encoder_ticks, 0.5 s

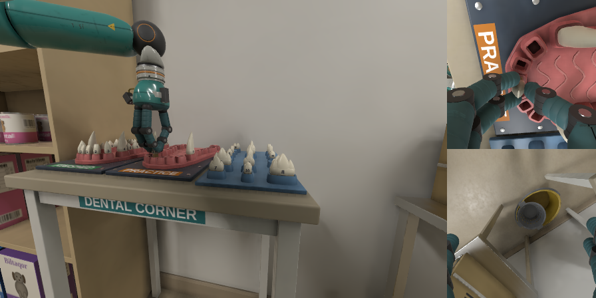R joints 142 58 -79 102 121 -98 -13, 433 -72 196, 0 0 -100, 0 100 0, 126, tips 0 -75 146, 12 74 147, -12 74 147. L joints 129 135 -97 133 -78 91 51, 295 445 43, 1 1 -100, 90 44 1, 2, tips 0 11 146, 12 -10 147, -12 -7 147. Torso joints 377. Base. Head 46 8. Camera 159 66 88, 69 71 -14, 72 -70 0
3668,2711,1154,3204,3424,936,1898,126,0,-75,146,12,74,147,-12,74,147,3520,3580,944,3564,1165,3082,2628,2,0,11,146,12,-10,147,-12,-7,147,377,0,0,2048,2569,2142

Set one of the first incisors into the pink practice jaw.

3668,2711,1154,3204,3424,936,1899,126,0,-75,146,12,74,147,-12,74,147,3511,3581,932,3568,1154,3064,2627,0,0,6,144,12,-6,145,-12,-4,146,377,0,0,2048,2569,2142
